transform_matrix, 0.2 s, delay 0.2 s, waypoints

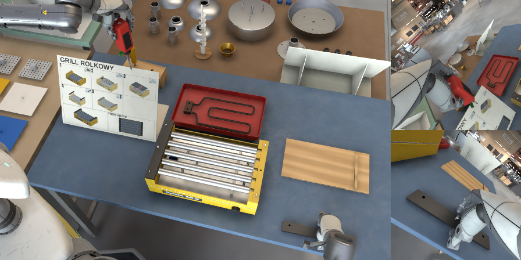R 687 -528 8, 0 0 -100, 89 47 0, 29, tips 14 19 122, 16 82 123, 6 47 80, -11 43 71. L 643 296 479, 0 0 -100, -100 0 0, 36, tips 14 -24 134, 26 -75 135, 7 -76 135, -11 -47 60. Base. Camera 148 -504 1280, 38 39 -84, 66 -75 -4
right matrix: -0.465 0.885 -0.004 0.687 0.885 0.465 0.004 -0.528 0.006 -0.002 -1.000 0.008; gripper: 0.029; thumb: 0.014 0.019 0.122; index: 0.016 0.082 0.123; middle: 0.006 0.047 0.080; ring: -0.011 0.043 0.071
left matrix: 0.003 -1.000 0.003 0.643 -1.000 -0.003 0.002 0.296 -0.002 -0.003 -1.000 0.479; gripper: 0.036; thumb: 0.014 -0.024 0.134; index: 0.026 -0.075 0.135; middle: 0.007 -0.076 0.135; ring: -0.011 -0.047 0.060
base: 0.000 0.000 0.000

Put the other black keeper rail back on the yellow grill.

right matrix: -0.456 0.890 0.000 0.685 0.890 0.456 0.001 -0.526 0.001 0.000 -1.000 0.000; gripper: 0.013; thumb: 0.016 0.029 0.122; index: 0.018 0.072 0.123; ring: -0.011 0.043 0.070
left matrix: 0.001 -1.000 0.008 0.643 -1.000 -0.001 0.003 0.297 -0.003 -0.008 -1.000 0.481; gripper: 0.021; thumb: 0.020 -0.061 0.121; index: 0.023 -0.057 0.130; middle: 0.006 -0.057 0.128; ring: -0.011 -0.046 0.060
base: 0.000 0.000 -0.001
